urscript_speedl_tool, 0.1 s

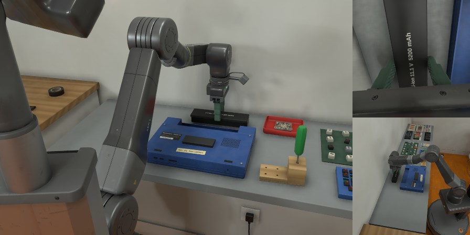R 129 577 1093, 0 100 0, -33 0 -95, 55. Base. Camera 1438, -3 47 88, 100 5 0

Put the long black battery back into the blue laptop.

speedl(in_tool([-0.001, 0.001, -0.069, 0.00, 0.00, 0.00]), a=5)
rq_move(151)
set_base([0.000, 0.000, 0.00])
